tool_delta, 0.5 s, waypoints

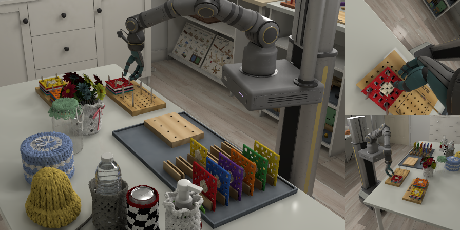R -168 757 1843, -52 79 -33, 66 61 43, 19, tips 12 23 105, 18 56 105, 4 55 105. Base. Camera 828, 1 45 89, 100 -1 0

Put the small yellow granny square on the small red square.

R390457458497488464501t500500500m500500500 B500500500
